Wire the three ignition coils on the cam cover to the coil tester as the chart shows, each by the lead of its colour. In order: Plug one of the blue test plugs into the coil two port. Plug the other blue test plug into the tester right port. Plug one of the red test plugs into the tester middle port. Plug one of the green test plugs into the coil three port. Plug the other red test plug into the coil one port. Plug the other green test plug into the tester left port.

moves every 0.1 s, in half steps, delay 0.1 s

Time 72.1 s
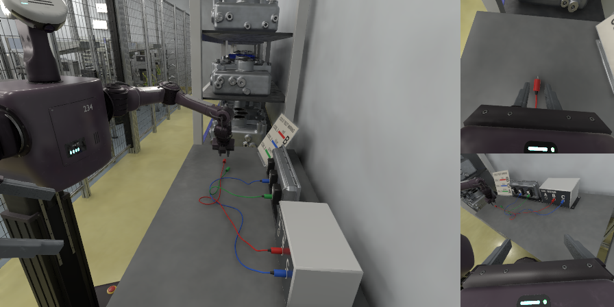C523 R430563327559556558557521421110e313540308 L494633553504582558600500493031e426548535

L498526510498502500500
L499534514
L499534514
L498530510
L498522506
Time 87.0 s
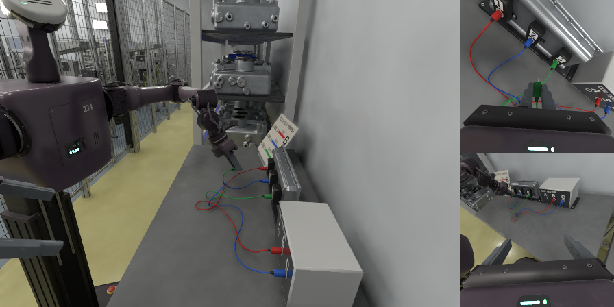C523 R430563327559556558557521421110e313540308 L509604453553585494540469414015e441544526

L511510391506524498500e565494427
L511518391510522498500
L511526395512522495500
L511530397514520495500e555488399
L511530399518520495500e549482388
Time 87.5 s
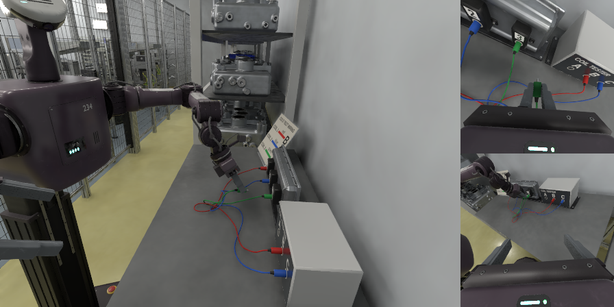C523 R430563327559556558557521421110e313539308 L513610423552585490519477404016e458545504

L513528403520520493500e535494388
L520532411518518493500
L530536424518516493500
L544542452516514495500
L553542475510512496500
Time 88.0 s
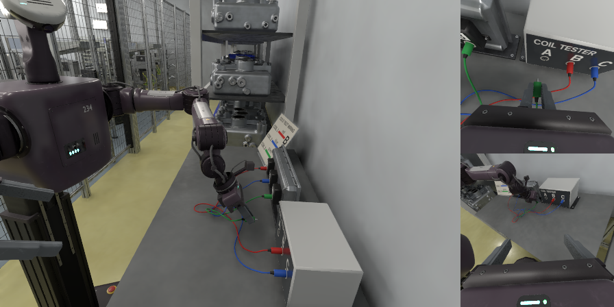C523 R430563326559556558557521421110e313540308 L520620398556583496501495400016e467543474

L546532492506508498500
L532522502504504498500
L516510505502502498500
hold
hold
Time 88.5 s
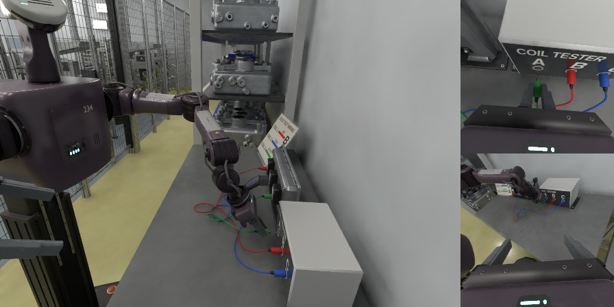C523 R430563327559556558557521421110e313540308 L529626396557582497495500400016e468547466

hold
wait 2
L498498506
L498498506
hold
hold
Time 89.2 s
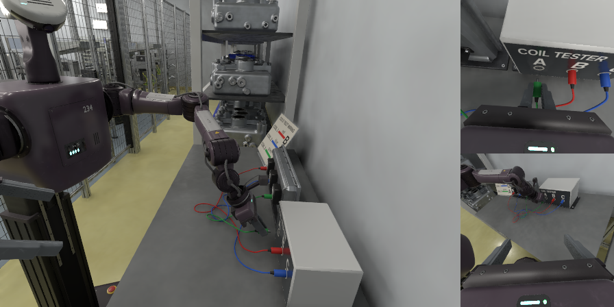C523 R430563327559556558557521421110e313540308 L529626396557582498496500400016e468547466

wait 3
L508500502
L520500501
L522500501500502502500
L520498501
L516498501498500500500
